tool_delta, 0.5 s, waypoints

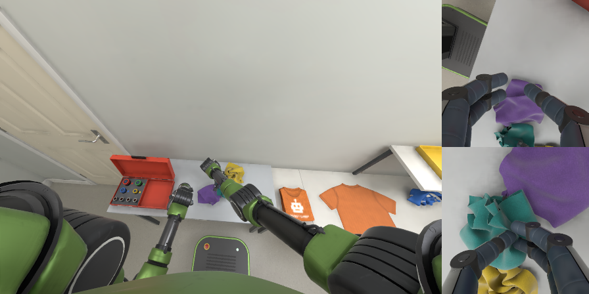R 5 947 365, 3 100 -4, -93 4 37, 0, tips 0 -7 145, 12 3 147, -12 3 146. L -188 889 269, 1 100 0, -28 1 96, 20, tips 0 19 145, 12 -18 146, -12 -18 147. Base. Camera 1011, 0 81 59, 100 0 0

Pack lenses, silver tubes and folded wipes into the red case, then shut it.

R498507503502501500501t500521488i500482491m500485492 L500500500500500500499t500500500i500500500m500500500 B500500500
